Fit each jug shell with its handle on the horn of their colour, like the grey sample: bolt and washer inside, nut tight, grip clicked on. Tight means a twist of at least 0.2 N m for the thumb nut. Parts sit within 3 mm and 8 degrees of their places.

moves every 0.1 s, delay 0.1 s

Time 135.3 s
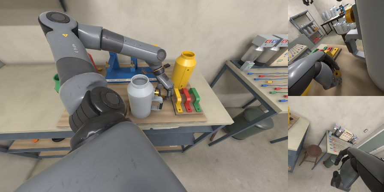C550 R663535240500600499547501588007t517530607i525563609m506544575r487540566e614550169 L532610342494599489415500553020t517472624i525435624m506436624r486457556e439527335 E553550

Lt500502500i500497500m500497500
Lt500503500i500497500m500497500
Lt500504500i500497500m500496500r500501502
Lr500502505
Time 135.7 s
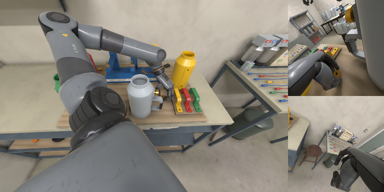C550 R663535240500600499547501588007t517530607i525563609m506544575r487540566e614550169 L532610342494599489415500553027t517475624i525432624m506432624r486457556e439527335 E553550

Li500498500r500503506
Lm500499500r500502507
L500498500r500501505
L500494500r500500504
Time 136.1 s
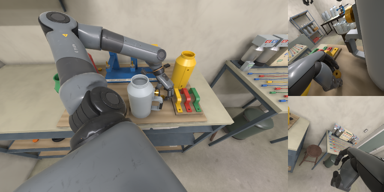C550 R663535240500600499547501588007t517530607i525563609m506544575r487540566e614550169 L532610341494599489415500553030t517477624i526430624m506430624r487460564e439527335 E553550

L500488501
L501481501
L501480501
L501485501
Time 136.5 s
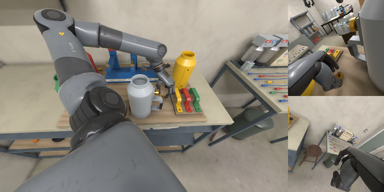C550 R663535240500600499547501588007t517530607i525563609m506544575r487540566e614550169 L532603342494599489415500553031t517477624i526430624m506430624r487460566e438525334 E553550

L500492501
L500497500
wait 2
R500499500 L500499500
R500496500e500497500 L500496500e500496500
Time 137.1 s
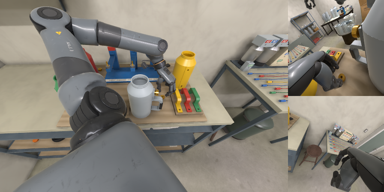C550 R663535240500600499547501588007t517530607i525563609m506544575r487540566e614550170 L532601342494599489415500553031t517477624i526430624m506430624r487460566e438525333 E553550

R500492500e500493499 L500492500e500492500
R500488500e500488499 L500488500e500488500
R499485499e500485499 L500484500e500484500
R499480499e500481500 L500481500e499481500
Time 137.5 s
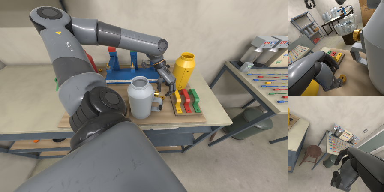C550 R663535240500600499547501588007t517530607i525563609m506544575r487540566e614549169 L532600342494599489415500553031t517477624i526430624m506430624r487460566e438523333 E553550

R500477500e500479501 L499478500e499479500
R500474500e501476502 L500474500e499477499
R500475500e500477501 L500475500e499477499
R500477500e500478500 L499477499e500479499
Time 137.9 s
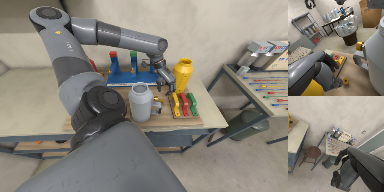C550 R663534240500600499547501588007t517530607i525563609m506544575r487540566e614548170 L532599342494599489415500553031t517477624i526430624m506430624r487460566e438523333 E553550

R500481500e500481500 L500480499e500481500
R500481500e500481500 L500481500e500481500
R500481500e500481499 L501481500e500481500
R500481500e500481499 L500482500e500481500
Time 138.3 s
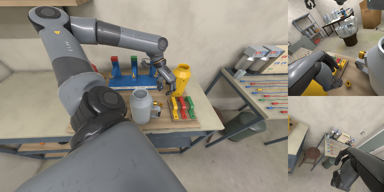C550 R663534240500600499547501588007t517530607i525563609m506544575r487540566e614548170 L532599342494599489415500553031t517477624i526430624m506430624r487460566e438523333 E553550

R500482500e500482500 L500482500e500481500
R500481500e500482500 L500481500e500481500
R500481500e500482500 L500481500e499481500
R500481500e500481499 L500481500e500481500
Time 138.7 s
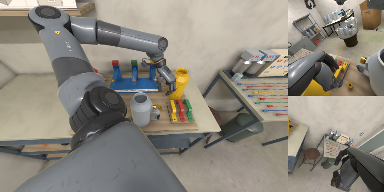C550 R663534240500600499547501588007t517530607i525563609m506544575r487540566e614548170 L532599342494599489415500553031t517477624i526430624m506430624r487460566e438523333 E553550

R500481500e500481499 L500481500e500481500
R500480499e500481500 L499481500e499481500
R500480500e500481500 L500480500e500480500
R499481500e500481499 L500480500e500480500
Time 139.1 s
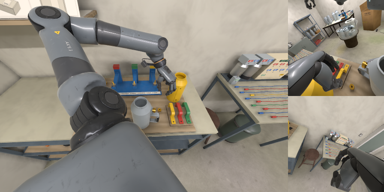C550 R663533240500600499547501588007t517530607i525563609m506544575r487540566e614548170 L532599342494599489415500553031t517477624i526430624m506430624r487460566e438523333 E553550

R499481500e500481499 L500481500e500481500
R500481500e500481500 L500481500e500481500
R500481500e500482500 L500482500e500481500
R500481500e500482500 L500481500e500481500
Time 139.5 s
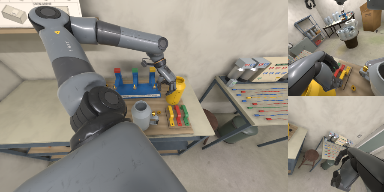C550 R663534240500600499547501588007t517530607i525563609m506544575r487540566e614548170 L532599342494599489415500553031t517477624i526430624m506430624r487460566e438523333 E553550

R500482500e500482499 L500482500e500481500
R500481500e500481500 L500480500e499481500
R500480499e500480500 L500480500e499480500
R500479500e500480499 L500480500e500479500
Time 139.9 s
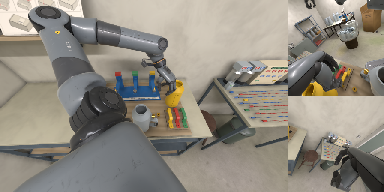C550 R663534240500600499547501588007t517530607i525563609m506544575r487540566e614548170 L532599342494599489415500553031t517477624i526430624m506430624r487460566e438523333 E553550

R500479500e500480500 L499480499e500479500
R500479500e500480500 L500479499e500479500
R500479500e500479499 L500478500e500479500
R500480500e500480499 L500480500e500480500
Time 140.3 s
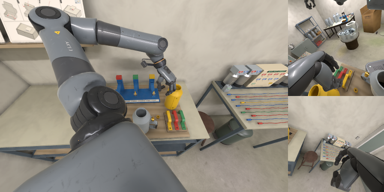C550 R663534240500600499547501588007t517530607i525563609m506544575r487540566e614548170 L532599342494599489415500553031t517477624i526430624m506430624r487460566e438523333 E553550

R500481500e500481499 L500480500e500480500
R500481500e500482499 L500482500e500480500
R499483500e499483498 L500484500e500481501
R499488500e499486497 L500488500e501484501
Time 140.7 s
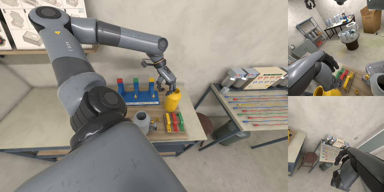C550 R663534240500600499547501588007t517530607i525563609m506544575r487540566e614549170 L532600342494599489415500553031t517477624i526430624m506430624r487460566e438523333 E553550

R500492500e499491498 L500491500e500489501
hold
R500498500 L501497500
hold
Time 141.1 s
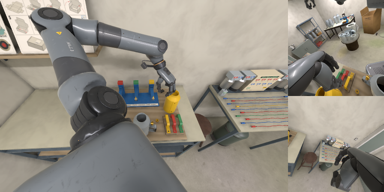C550 R663536240500600499547501588007t517530607i525563609m506544575r487540566e614551169 L532601342494599489415500553031t517477624i526430624m506430624r487460566e438525333 E553550

hold
hold
hold
B498500506
B496500516
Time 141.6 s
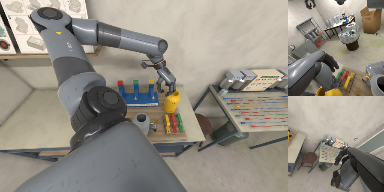C550 R663536240500600499547501588007t517530607i525563609m506544575r487540566e614550170 L532601342494599489415500553031t517477624i526430624m506430624r487460566e438525333 E553550

B493500528
R498499501 L497500500 B490500538
R497498502 L496500501 B488499547
B486499555
